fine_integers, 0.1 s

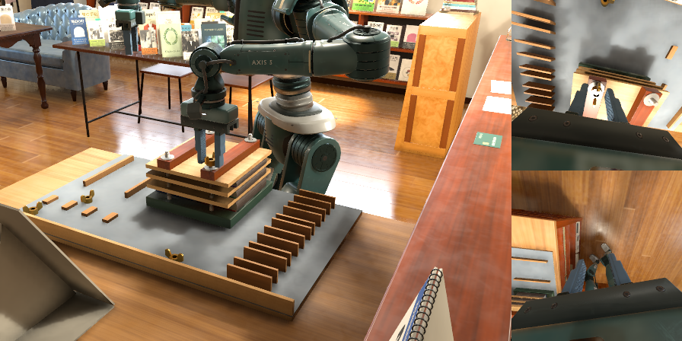R 389 -284 264, 0 0 -100, -51 -86 0, 42. L 372 384 163, 0 0 -100, 62 -78 0, 32. Base. Camera 705 1350 603, -37 -83 -42, -91 40 2
38929,-28384,26393,30296,-8239,49,4192,37242,38437,16311,-29626,-10388,34,3190,0,0,0

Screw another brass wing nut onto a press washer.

38945,-28380,26394,30305,-8234,41,4192,37290,38349,17611,-29624,-10390,34,3190,-1,-3,1
